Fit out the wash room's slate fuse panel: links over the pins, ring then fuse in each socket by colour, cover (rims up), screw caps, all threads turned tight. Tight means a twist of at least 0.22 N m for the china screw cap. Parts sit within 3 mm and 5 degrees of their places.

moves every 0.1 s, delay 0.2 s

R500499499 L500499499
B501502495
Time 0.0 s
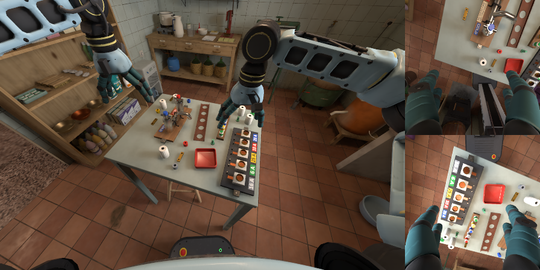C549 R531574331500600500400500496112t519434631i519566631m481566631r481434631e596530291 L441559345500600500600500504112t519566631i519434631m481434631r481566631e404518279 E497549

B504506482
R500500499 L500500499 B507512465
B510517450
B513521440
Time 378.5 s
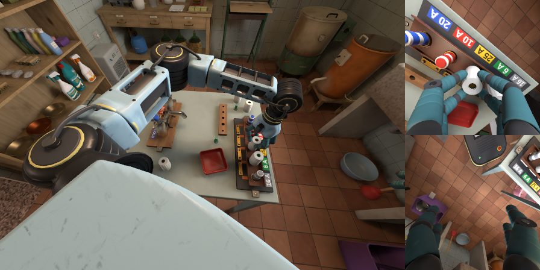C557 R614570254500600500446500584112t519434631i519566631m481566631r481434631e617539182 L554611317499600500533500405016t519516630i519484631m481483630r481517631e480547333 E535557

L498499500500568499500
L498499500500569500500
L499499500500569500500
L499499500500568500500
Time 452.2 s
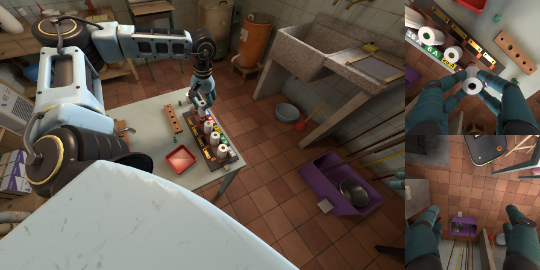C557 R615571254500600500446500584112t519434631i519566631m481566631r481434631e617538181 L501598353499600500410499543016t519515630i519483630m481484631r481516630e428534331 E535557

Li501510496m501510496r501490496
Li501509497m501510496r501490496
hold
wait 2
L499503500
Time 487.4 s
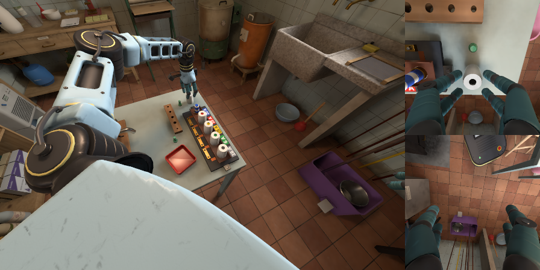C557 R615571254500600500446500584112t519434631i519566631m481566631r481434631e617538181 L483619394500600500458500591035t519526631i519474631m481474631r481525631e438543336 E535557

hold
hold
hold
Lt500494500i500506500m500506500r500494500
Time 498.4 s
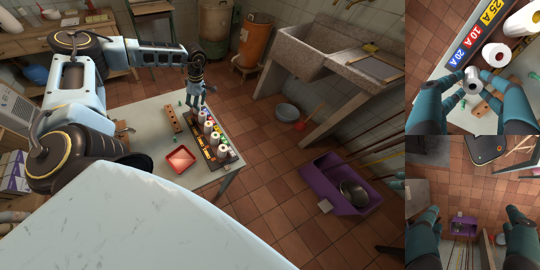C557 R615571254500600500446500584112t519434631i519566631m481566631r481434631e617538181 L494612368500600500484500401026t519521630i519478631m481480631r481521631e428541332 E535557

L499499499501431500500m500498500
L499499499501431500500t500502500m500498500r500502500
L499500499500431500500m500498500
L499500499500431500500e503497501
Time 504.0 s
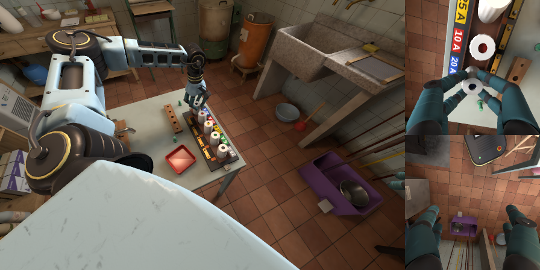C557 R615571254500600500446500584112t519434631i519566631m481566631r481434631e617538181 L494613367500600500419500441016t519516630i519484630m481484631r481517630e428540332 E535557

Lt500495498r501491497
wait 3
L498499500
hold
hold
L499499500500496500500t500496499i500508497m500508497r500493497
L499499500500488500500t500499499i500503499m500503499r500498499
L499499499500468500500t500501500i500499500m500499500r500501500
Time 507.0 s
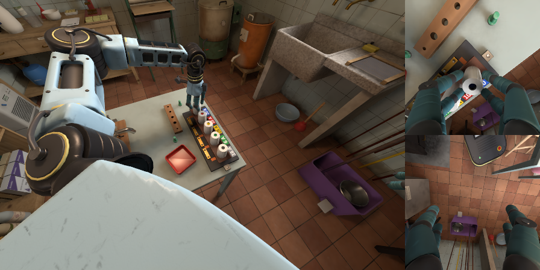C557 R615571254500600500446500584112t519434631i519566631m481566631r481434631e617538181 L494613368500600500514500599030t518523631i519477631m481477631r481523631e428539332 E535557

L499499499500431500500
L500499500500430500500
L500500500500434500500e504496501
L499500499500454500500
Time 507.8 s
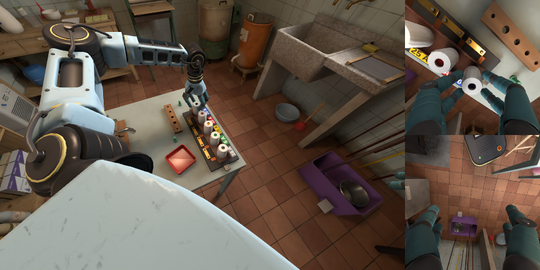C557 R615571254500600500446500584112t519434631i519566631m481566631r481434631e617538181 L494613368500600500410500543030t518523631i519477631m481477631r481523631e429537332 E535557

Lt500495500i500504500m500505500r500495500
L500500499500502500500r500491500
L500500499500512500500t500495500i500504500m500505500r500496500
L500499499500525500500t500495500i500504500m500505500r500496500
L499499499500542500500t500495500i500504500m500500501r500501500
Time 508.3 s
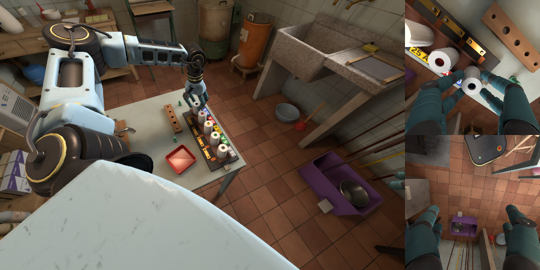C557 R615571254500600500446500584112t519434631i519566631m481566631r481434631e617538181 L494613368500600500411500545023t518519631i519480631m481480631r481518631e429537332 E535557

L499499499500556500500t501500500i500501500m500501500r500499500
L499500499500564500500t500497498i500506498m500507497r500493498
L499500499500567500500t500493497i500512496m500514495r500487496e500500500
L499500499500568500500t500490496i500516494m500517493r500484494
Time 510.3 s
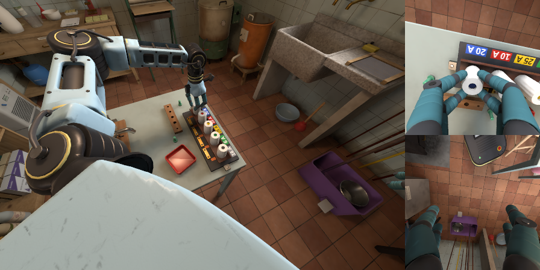C557 R615571254500600500446500584112t519434631i519566631m481566631r481434631e617538181 L494613368500600500539500408015t519515630i519484630m481484630r481516631e428541332 E535557

L499499499500568500500
L499499499500568500500
L499499499500564500500e502500501
L499499499500545500500
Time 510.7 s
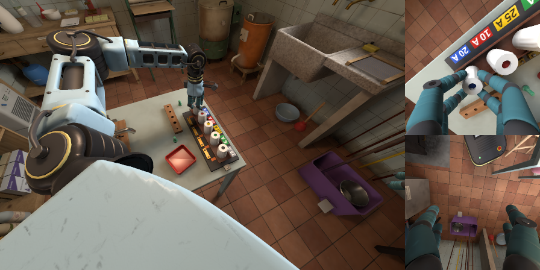C557 R615571254500600500446500584112t519434631i519566631m481566631r481434631e617538181 L494613367500600500459500409015t519515630i519484630m481484630r481516631e428541332 E535557

L499499499500524500500
hold
Lt499492497i501514494m501514494r501485494
hold
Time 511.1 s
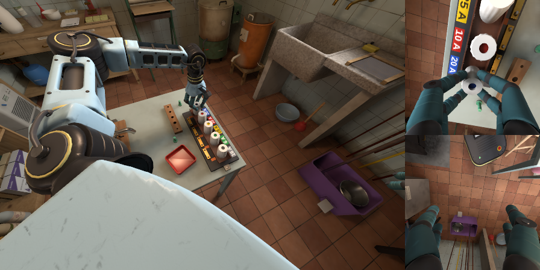C557 R615571254500600500446500584112t519434631i519566631m481566631r481434631e617538181 L494613367500600500420500440015t519515630i519484630m481484630r481516631e428541332 E535557

L499499499500499500500t499494498i501511496m501511496r501489496
L499499499500495500500t500498500i500504499m500504499r500496499
L499499499500487500500t500501500i500499500m500499500r500501500
L499499499500469500500t500503500i500497500m500497500r500503500
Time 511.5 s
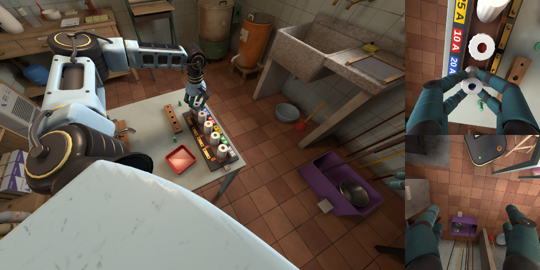C557 R615571254500600500446500584112t519434631i519566631m481566631r481434631e617538181 L494613367500600500420500440016t519515630i519483630m481484631r481516631e428541332 E535557

L499499500500450500500t500505500i500495500m500496500r500505500
L499499500500437500500t500506500i500494500m500495500r500507500e503497501
L499499499500432500500i500494500m500496500
L500499499500431500500i500497500r500503500
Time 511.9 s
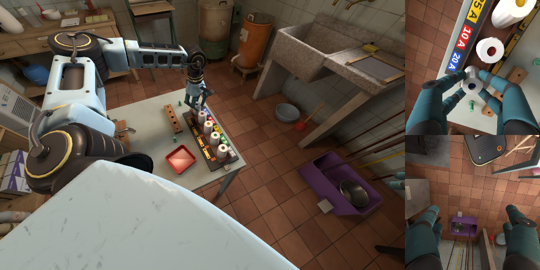C557 R615571254500600500446500584112t519434631i519566631m481566631r481434631e617539181 L494613368500600500451500413024t519520631i519479631m481480631r481519631e428541332 E535557

L500500499500432500500i500499500
L500500499500432500500i500501500
L499500499501431500500e503497501
L499499499501431500500
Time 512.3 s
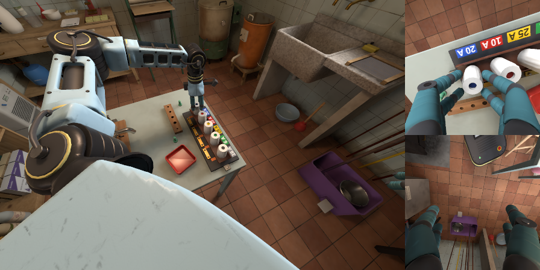C557 R615571254500600500446500584112t519434631i519566631m481566631r481434631e617539181 L494613368500600499542499409031t519523631i519476631m481477631r481523631e428541332 E535557

L499499499500431500500
L499499499500431500500
L499500499500431500500
L500499499500432500500e503497501
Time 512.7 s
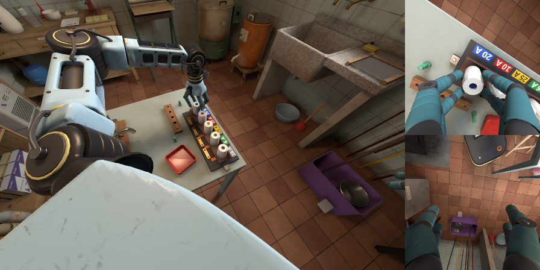C557 R615571254500600500446500584112t519434631i519566631m481566631r481434631e617538181 L494613368500600500592499461031t519523631i519476631m481477631r481523631e428540332 E535557

L500499499500432500500
L500499499500431501500
L499500499500431501500
L499499499500431500500
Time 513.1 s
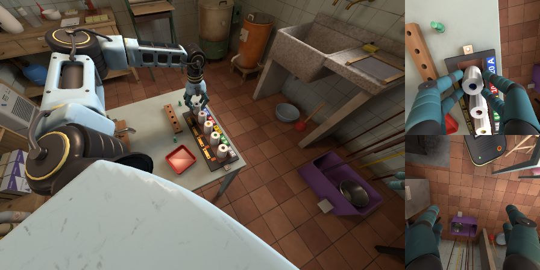C557 R615571254500600500446500584112t519434631i519566631m481566631r481434631e617538181 L494613368501600500591500542031t519523631i519476631m481476631r481523631e428539332 E535557

L499499500501431500500e501497500
L499499499500431500500
L500500499500432500500
L500500499500432500500
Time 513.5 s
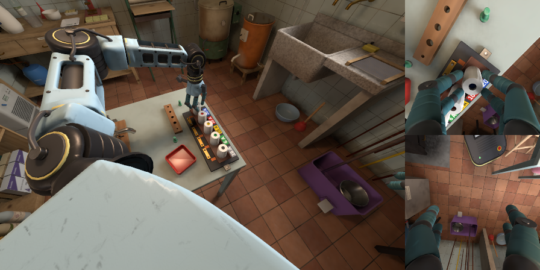C557 R615571254500600500446500584112t519434631i519566631m481566631r481434631e617538181 L494613368500600500519500598031t519523631i519476631m481476631r481523631e428539332 E535557

L500500500500431500500e504496501
L499499500500431500500
L499499499500435500500
L499499499500455500500
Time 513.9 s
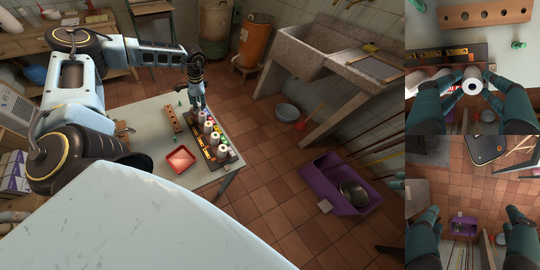C557 R615571254500600500446500584112t519434631i519566631m481566631r481434631e617538181 L494613368500600500448500586031t519523631i519476631m481476631r481523631e429538332 E535557

L499500499500477500500
hold
hold
hold
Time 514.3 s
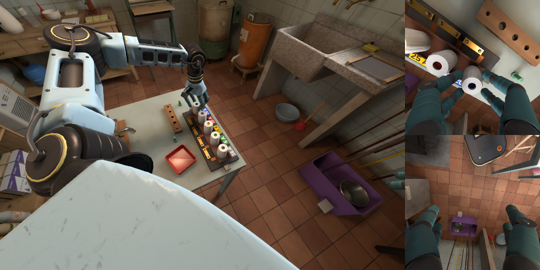C557 R615571254500600500446500584112t519434631i519566631m481566631r481434631e617538181 L494613368500600500414500550031t519523631i519476631m481476631r481523631e429538332 E535557

L499499499500500500500t500495500i500505500m500505500r500495500
Lt500491500i500510500
Lt500496500i500504500m500505500
Lt500496500i500499500m500505500r500495500
Lt500501500m500500499r500495500
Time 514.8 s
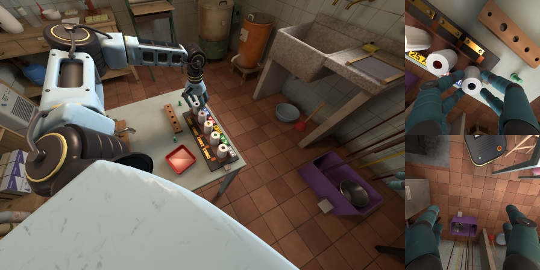C557 R615571254500600500446500584112t519434631i519566631m481566631r481434631e617538181 L494613368500600500413500550021t519518631i519480631m481480631r481519631e429538332 E535557

Li500502499m500502499r500499500
Lt500496499i500510498m500509498r500495498
Lt500492498i500514496m500514496r500489496
L500500499500502500500
L499499499500511500500t499493498r500489496
L499499499500524500500
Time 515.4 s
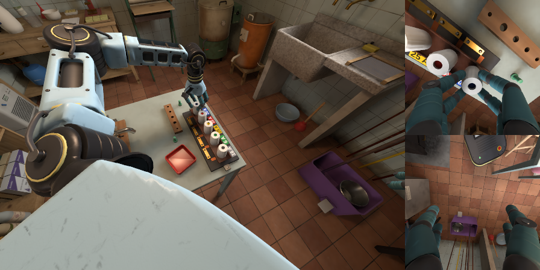C557 R615571254500600500446500584112t519434631i519566631m481566631r481434631e617538181 L494613368500600500413500550018t519516631i519482631m481482631r481516631e429538332 E535557

L499499499500541500500
L499499499500555500500
L499499499500563500500t500493497i500512495m500513495r500489495e502500501
L499500499500565500500t500492497i500514495m500514495r500487495
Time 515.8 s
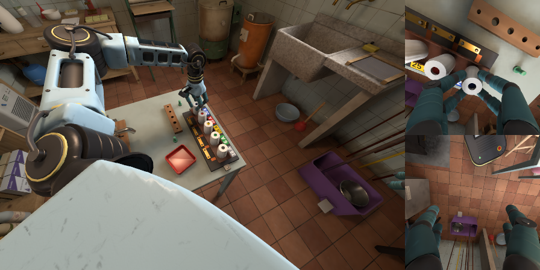C557 R615571254500600500446500584112t519434631i519566631m481566631r481434631e617538181 L494613368500600500435500576017t519516631i519482631m481483631r481516631e428539332 E535557

L499499499500566500500t500491496i500515494m500516493r500486494
L499499499500566500500
L499499499500567500500t499492497m500515494e500501500
L499499499500567500500
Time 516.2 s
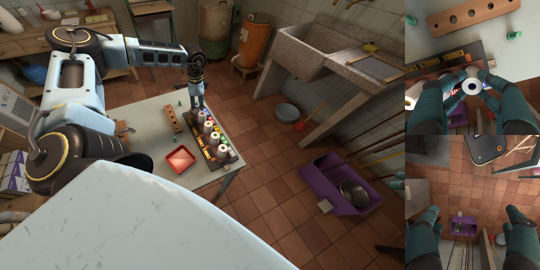C557 R615571254500600500446500584112t519434631i519566631m481566631r481434631e617538181 L494613368500600500518500598016t519515630i519483630m481483631r481516630e428539332 E535557

L499499499500566499500
L499499499500566499500e500500500
L499499499500566500500
L499499499500566500500
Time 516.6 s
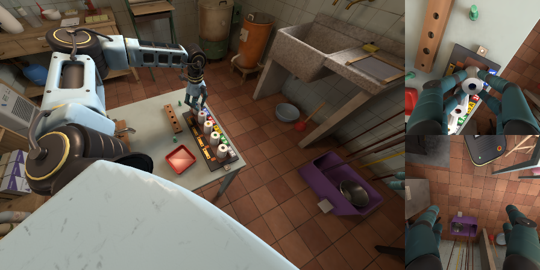C557 R615571254500600500446500584112t519434631i519566631m481566631r481434631e617538181 L494613368500600500578500563016t519516630i519483630m481483631r481516630e428540332 E535557

L499499499500566500500
L499499499500566500500e500501500
L499499499500567500500
L499499499500567500500
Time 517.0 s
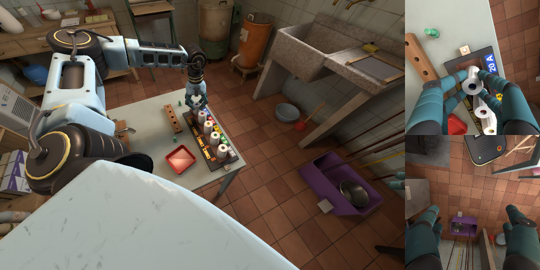C557 R615571254500600500446500584112t519434631i519566631m481566631r481434631e617538181 L494613367500600500599500488016t519516630i519483630m481484631r481516630e428540332 E535557

L499499499500567500500e502500501
L499499499499566499500
L499499499499566500500
L499499499500562500500
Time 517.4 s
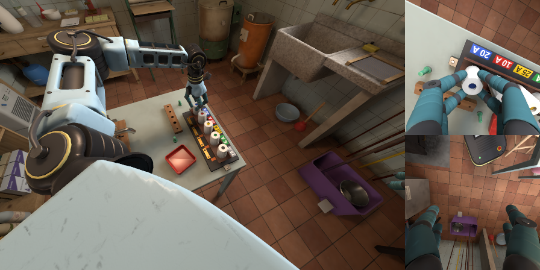C557 R615571254500600500446500584112t519434631i519566631m481566631r481434631e617538181 L494614367500600500559500419016t519516630i519483630m481484631r481516630e428540332 E535557

L499499499500544500500
hold
hold
L499499499500502500500
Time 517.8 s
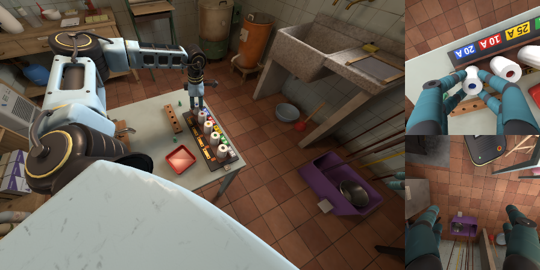C557 R615571254500600500446500584112t519434631i519566631m481566631r481434631e617539181 L494614367500600500497500400016t519516630i519483630m481484631r481516630e428541332 E535557

Lt499493498i500512496m500512496r500489496
hold
L499499499500503500500
L499499499500519500500m500513495e503498501
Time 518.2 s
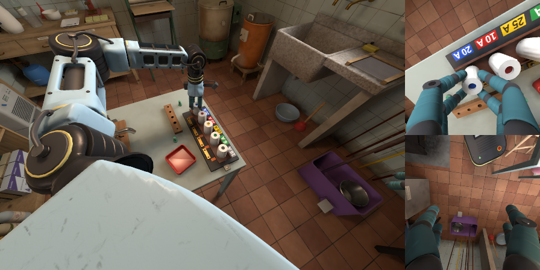C557 R615571254500600500446500584112t519434631i519566631m481566631r481434631e617539181 L494614367500600500494500400016t519516630i519483630m481483631r481516630e428541332 E535557

L499499499500534500500t499495498i500510497m500510496r500491497
L499499499500531500500
L499499499500518500500t499494498i500511496m500511496r500490496
Lt500493498i500512496m500512496r500489496
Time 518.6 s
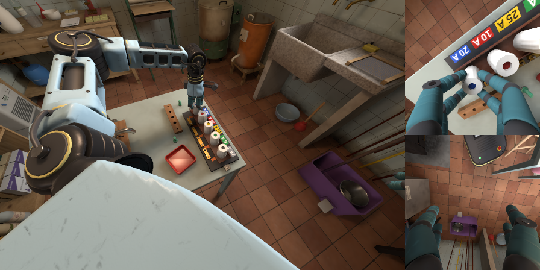C557 R615571254500600500446500584112t519434631i519566631m481566631r481434631e617538181 L494613367500600500469500405017t519516630i519483631m481483631r481516630e428541332 E535557

hold
Lt499492497i500513495m500514495r500488495
L499499499500503500500t499491497i500515494m500515494r500486494
L499499499500519500500
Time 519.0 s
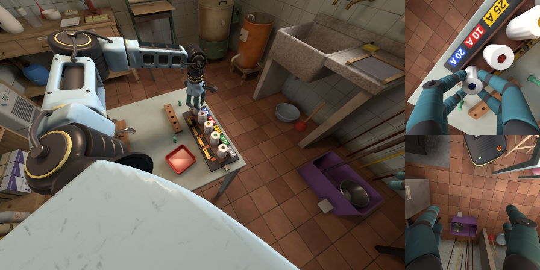C557 R615571254500600500446500584112t519434631i519566631m481566631r481434631e617538181 L494613367500600500460500408017t519516630i519483631m481483631r481516630e428541332 E535557

L499499499500535500500
L499499499500532500500t499492497
Lt499494497i500512495m500512495r500489495
L499499499500506500500t499493497i500514495m500514495r500487495
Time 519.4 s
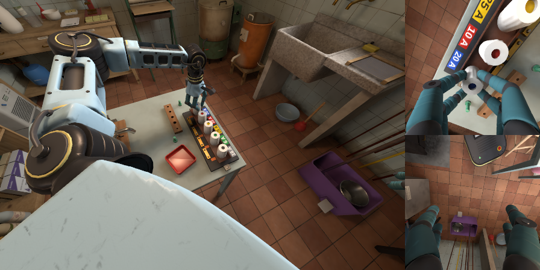C557 R615571254500600500446500584112t519434631i519566631m481566631r481434631e617538181 L494613367500600500435500424016t519515630i519483630m481484631r481516630e428541332 E535557

Lt499492497i500515494m500515494
hold
L499499499500502500500m500514494
L499499499500511500500e503497501
L499498499500519500500
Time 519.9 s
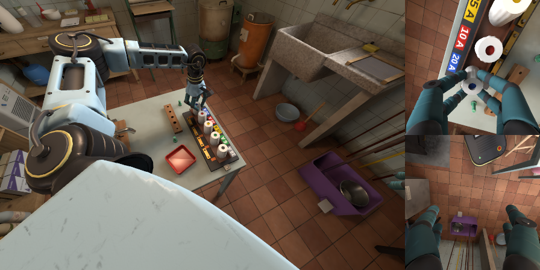C557 R615571254500600500446500584112t519434631i519566631m481566631r481434631e617538181 L494613367500600500431500427016t520515630i519483630m481484630r481515630e428541332 E535557

L499498499500517500500
L499498499500510500500
hold
hold
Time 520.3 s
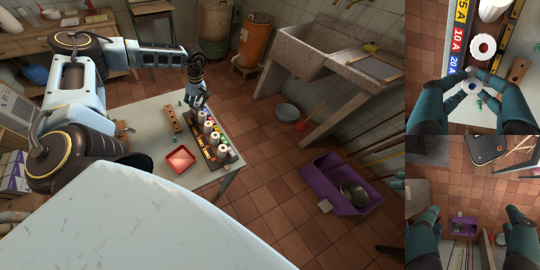C557 R615571254500600500446500584112t519434631i519566631m481566631r481434631e617538181 L494613367500600500420499440015t520514630i519483630m481485630r481515630e428541332 E535557

hold
Lt499497499i500508498m500506498r500493498
Lt499500500i500499500m500499500r500499500
Lt500502500i500498500m500498500r500502500
Lt500504500i500496500m500496500r500504500
Lt499509500i500493500m500492500r500509500
Lt499511501i500492500m500490500
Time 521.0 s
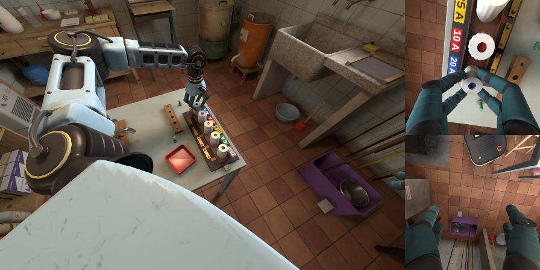C557 R615571254500600500446500584112t519434631i519566631m481566631r481434631e617538181 L494613368500600500419500441022t520518630i519479631m481482630r481518630e428541332 E535557

L500500499t499507501i500495500
Li500498500m500496501
L499498499r500502500
L499494499
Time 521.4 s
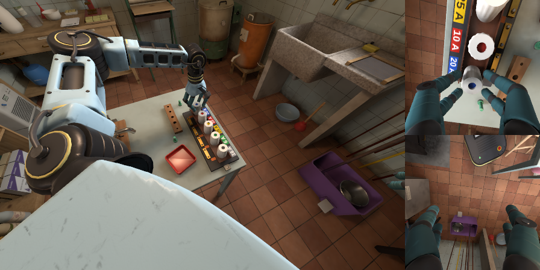C557 R615571254500600500446500584112t519434631i519566631m481566631r481434631e617538181 L494613368499600500419499441037t519526631i519473631m481473631r481525631e428541332 E535557

L499486498500499500500
L498478497500497500500
L497469492500491500500
L494461485500483500500
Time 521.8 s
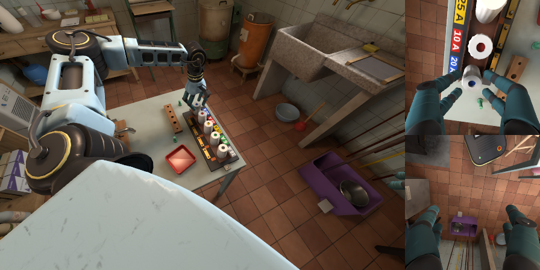C557 R615571254500600500446500584112t519434631i519566631m481566631r481434631e617538181 L494609367500600500420500440037t519526631i519473631m481473631r481526631e427540332 E535557

L491456477500473500500
L487453469500463500500
L486455466500459500500
L486459466500459500500e483494488
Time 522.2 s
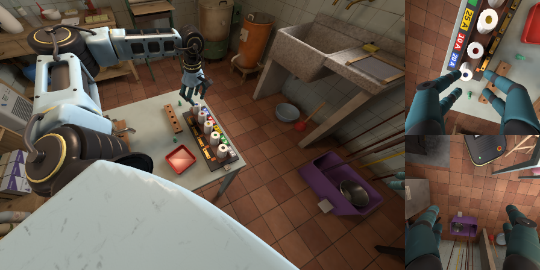C557 R615571254500600500446500584112t519434631i519566631m481566631r481434631e617538181 L490593359500600500446501416037t519526631i519473631m481473631r481526631e421538328 E535557

L488467472499466500500e487494490
L492476479499475501500
L495485487499484501500
hold
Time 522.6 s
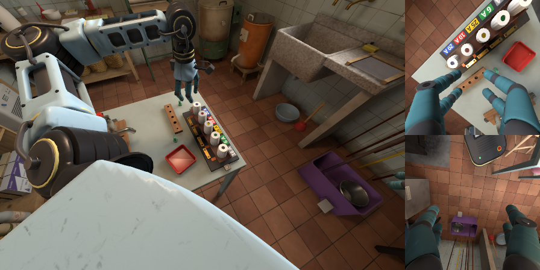C557 R615571255500600500446500584112t519434631i519566631m481566631r481434631e617538182 L487582351500600501479501402037t519526631i519473631m481473631r481527631e416536325 E535557

hold
hold
hold
hold
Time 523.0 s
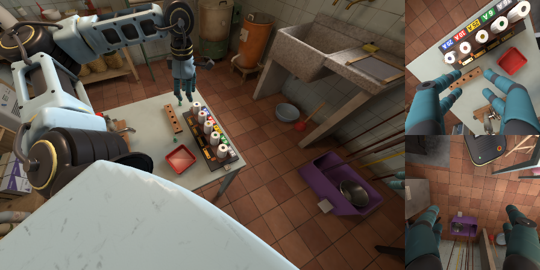C557 R615571254500600500446500584112t519434631i519566631m481566631r481434631e617538181 L487581349500600500486500401037t519526631i519473631m481473631r481527631e415536324 E535557

hold
hold
hold
hold
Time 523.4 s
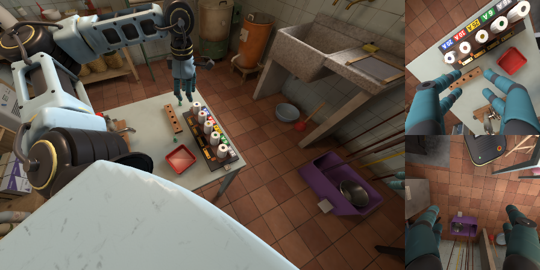C557 R615571254500600500446500584112t519434631i519566631m481566631r481434631e617538181 L487581349500600500486500401037t519526631i519473631m481473631r481527631e415536324 E535557

hold
hold
hold
hold
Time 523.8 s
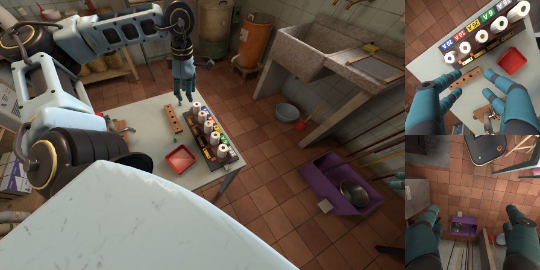C557 R615571254500600500446500584112t519434631i519566631m481566631r481434631e617538181 L487581349499600500486500401037t519526631i519473631m481473631r481527631e415536324 E535557

done
